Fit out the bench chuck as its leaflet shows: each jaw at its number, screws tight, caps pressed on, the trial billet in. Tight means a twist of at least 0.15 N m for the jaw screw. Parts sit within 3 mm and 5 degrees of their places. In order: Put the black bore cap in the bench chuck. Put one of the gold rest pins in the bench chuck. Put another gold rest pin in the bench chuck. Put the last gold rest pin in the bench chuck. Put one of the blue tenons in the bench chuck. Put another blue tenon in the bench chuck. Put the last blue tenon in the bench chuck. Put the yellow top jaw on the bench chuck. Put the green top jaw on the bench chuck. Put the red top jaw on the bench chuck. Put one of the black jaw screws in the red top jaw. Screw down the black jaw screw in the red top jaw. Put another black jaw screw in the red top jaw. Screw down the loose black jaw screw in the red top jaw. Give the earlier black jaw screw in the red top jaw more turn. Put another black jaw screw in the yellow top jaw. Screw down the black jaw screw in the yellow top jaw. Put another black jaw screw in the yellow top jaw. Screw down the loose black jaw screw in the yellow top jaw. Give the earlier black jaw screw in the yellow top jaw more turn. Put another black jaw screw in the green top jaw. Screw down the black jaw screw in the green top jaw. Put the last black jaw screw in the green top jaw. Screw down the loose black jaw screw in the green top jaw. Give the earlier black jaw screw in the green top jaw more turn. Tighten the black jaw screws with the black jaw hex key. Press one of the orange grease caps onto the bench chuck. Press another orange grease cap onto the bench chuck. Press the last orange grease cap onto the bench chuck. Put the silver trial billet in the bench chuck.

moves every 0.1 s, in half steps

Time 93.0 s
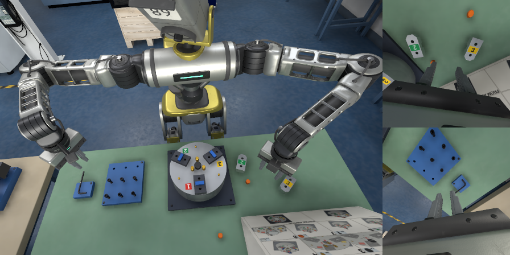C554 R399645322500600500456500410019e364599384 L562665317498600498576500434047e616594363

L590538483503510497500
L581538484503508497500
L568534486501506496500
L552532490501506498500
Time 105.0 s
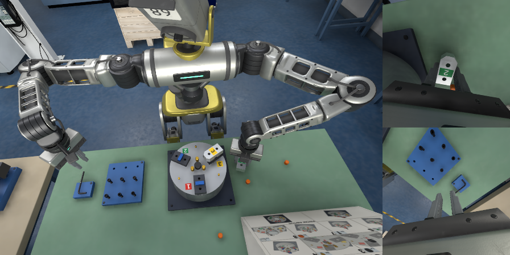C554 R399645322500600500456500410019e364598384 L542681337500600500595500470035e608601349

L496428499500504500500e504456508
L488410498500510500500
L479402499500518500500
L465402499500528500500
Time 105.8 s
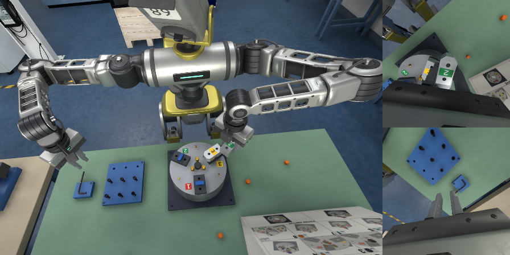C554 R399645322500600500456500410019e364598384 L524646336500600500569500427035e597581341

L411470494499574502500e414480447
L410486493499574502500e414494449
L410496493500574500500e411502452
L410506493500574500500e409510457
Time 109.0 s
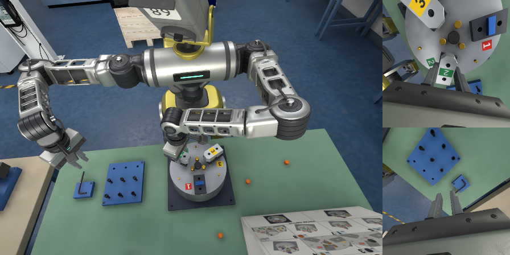C554 R399645322500600500456500410019e364598384 L482659333500600500457500410045e552590321

hold
hold
hold
hold
R510496482500504500500 L500490500
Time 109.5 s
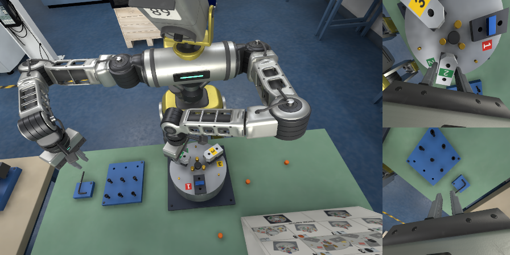C554 R399645322500600500456500410019e364598384 L482659333500600500457500410042e552590321

R521494463500508500527 L500478500
R532500441500512500500 L500470500
R541508427500516500500 L504468501
R550516413500518500500 L525466500
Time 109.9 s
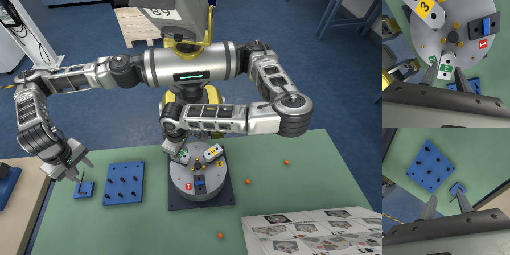C554 R406645310500600501449501414046e366601369 L482653333500600500457500410042e553587322

R551522407499520502500 L552464500500498500500
R552526406497520501500 L581468503500496500500
R552530406498520499500e547516408 L597474507500496500500
R552534406498520499500 L603482507500496500500
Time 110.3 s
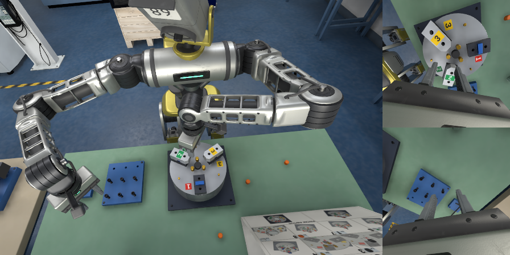C554 R417650290500600501436501423046e374605348 L497646334499600500459499409042e569584325

R551534407497520501500 L606486505503496499500
R551538409497520501500 L608488506503496499500
R549540409498520499500 L606490505501496498500e603498565
R549542409498520499500 L606492505501496498500
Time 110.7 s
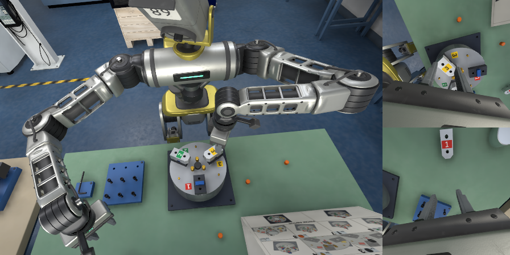C554 R428658271500600501425501433046e388609331 L520644335499600500462500408042e593584337

R548544411497518501500 L606494505501496498500
R544546418497516501500 L608494506501496498500
R536546428497514501500 L608494504501494498500
R527546444498512499500 L606496505
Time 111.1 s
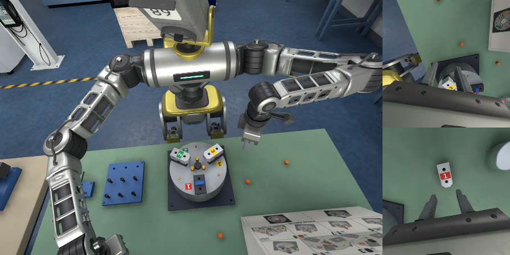C554 R438668254500600501418500443046e407613319 L543642336499600500465500406042e612588358

R519544460498508499500 L606498505500496500500
R509538480 L606498505500496500500
R500528494 L608500504501496498500
R496516499 L608502504499496497500
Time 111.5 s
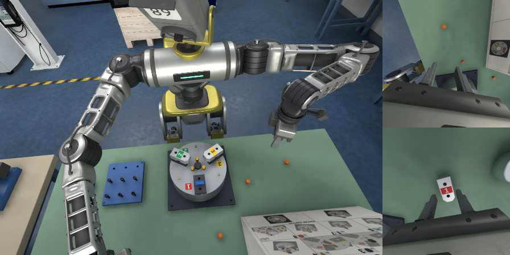C554 R441676248500600501416500446046e416615316 L566642338499600500467500405042e622596382

L606502503499494497500
L599504505
L589506504501496498500
L575508502
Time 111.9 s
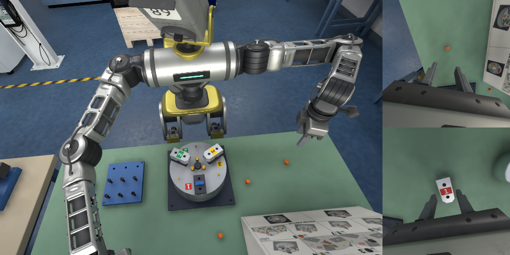C554 R440677248500600500416500446046e416616316 L587643339499600500471500404042e623600400

L563508502501498498500
L546508500501498498500
L534508500
L516506501
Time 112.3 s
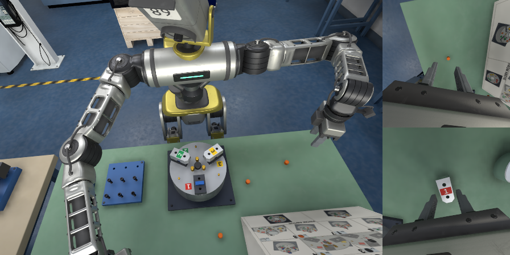C554 R440677248500600500416500446046e416616316 L598645339500600500472500404042e623601406

hold
L500500500
hold
R500502500
R501512498500498500500
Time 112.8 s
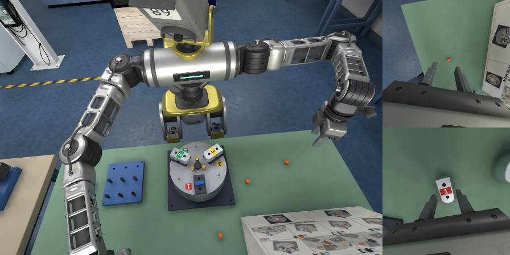C554 R440677248500600500416500446046e416616316 L599645339500600500472500404042e623602406

R501520498500496500500
R503520499
R501516498500498500500
R500522500
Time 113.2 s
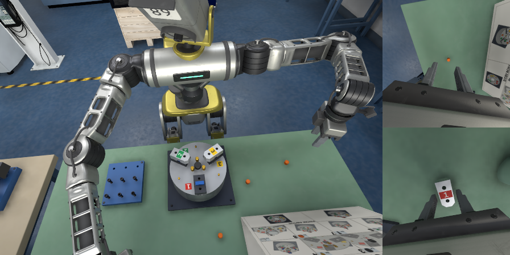C554 R440681248500600500417500444046e418617316 L599645339500600500472500404042e623602406

R500528500
R500522500
R500510500
R500504500
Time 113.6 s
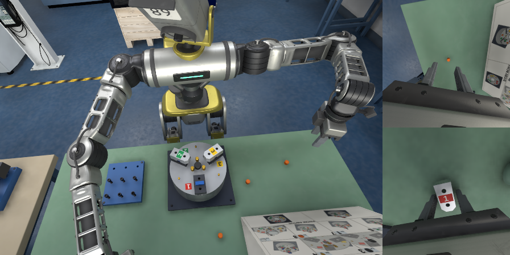C554 R440685248500600500417500444046e419619316 L599645339500600500472500404042e623602406

hold
hold
R500500500500500500460
R500500500500500500460
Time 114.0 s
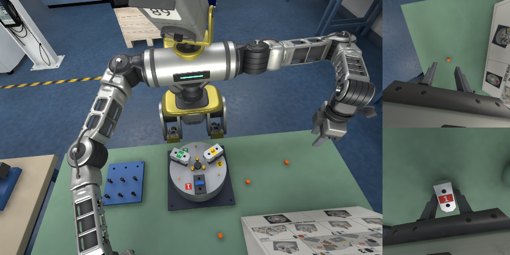C554 R440685248500600500417500444034e419619316 L599645339500600500472500404042e623602406

R500500500500500500460
R500500500500500500490
R500500500500500500490
R500500500500500500490
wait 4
R500488500
R503476503
R517462518500504500500
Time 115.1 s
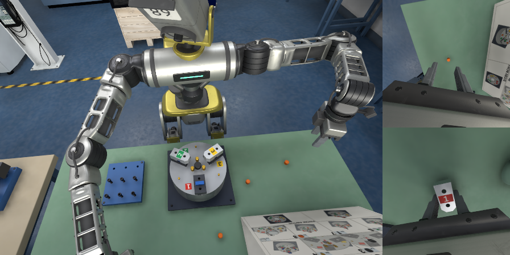C554 R441683248500600500417500444035e418618316 L599645339500600500472500404042e623602406

R534454537500510500500
R550448552500514500500
R560448562500516500500
R565452565500516500500
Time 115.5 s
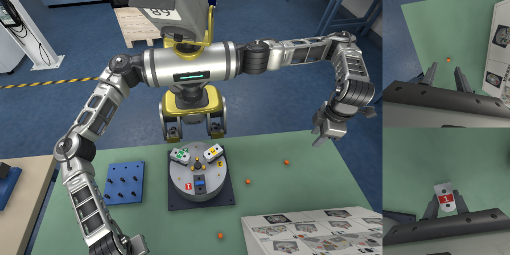C554 R450673258500600499412499452035e410616318 L599645339500600500472500404042e623602406

R566454568502516501500
R567458571503518499500
R569460571501518498500
R569462571500518500500
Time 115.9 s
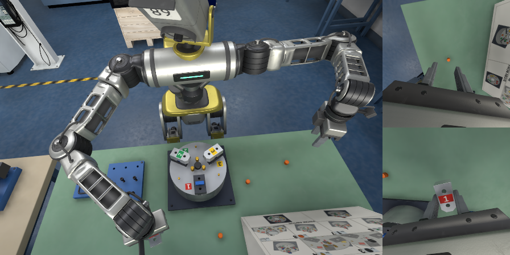C554 R464664273500600499407500463035e408614319 L599645339500600500472500404042e623602406

R571464572502516501500
R573466572503516499500
R571468572501518498500
R569472571500518500500e537486485
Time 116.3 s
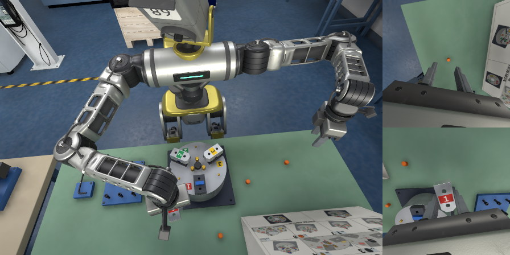C554 R479657289500600500403500476035e414613316 L599645339500600500472500404042e623602406

R569474571500518500500e542470482 Le497508501
R566478568502516501500e541474484
R558482561502516501500
R549490550500512500500
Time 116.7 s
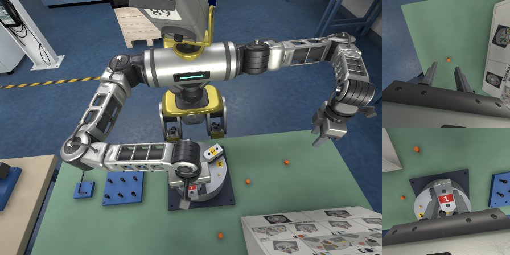C554 R493652303499600500401499488035e423609313 L599645339500600500472500404042e623602406

R537500540501510498500
R522512524
R508520509
R500514500500500500500
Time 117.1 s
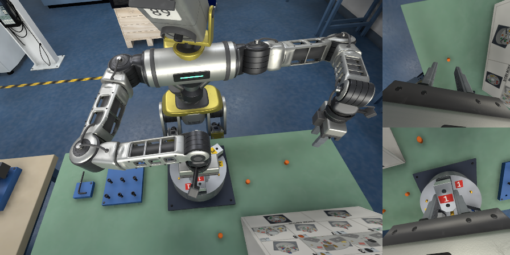C554 R499654309500600500400500492035e427610312 L599645339500600500472500404042e623602406

R499506497
hold
R500500500
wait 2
R502502501
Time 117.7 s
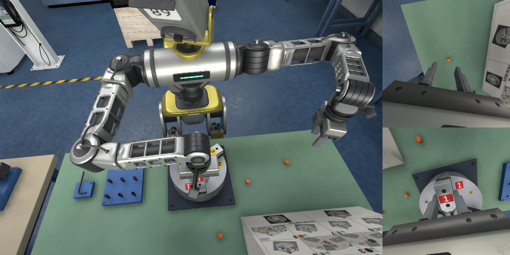C554 R498655309500600500400500493035e427611312 L599645339500600500472500404042e623602406

R501506503498498499500
R501508503
R500506500
R500506500
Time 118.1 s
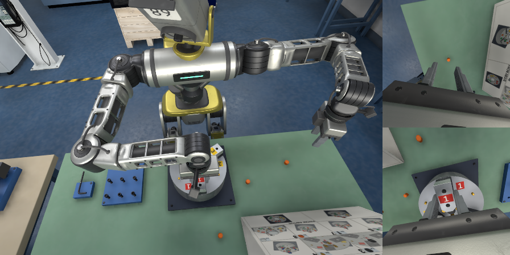C554 R499656309500600499400500492035e427612312 L599645339500600500472500404042e623602406

R500508500
R500510500
R500512500
hold
